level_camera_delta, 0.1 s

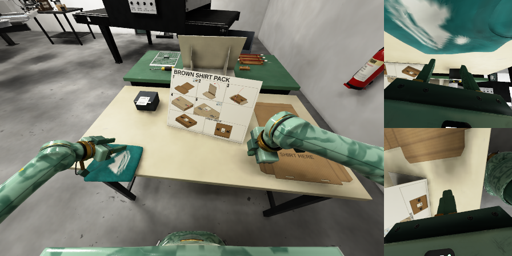R 231 440 256, 0 97 26, -1 26 -97, 0. L -333 479 324, 29 69 67, -87 -10 48, 60. Base. Head 0 49. Camera 1344, 0 75 66, 100 0 0

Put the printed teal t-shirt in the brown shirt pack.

R500500500500500500500 L496495479520520500500 B500500500
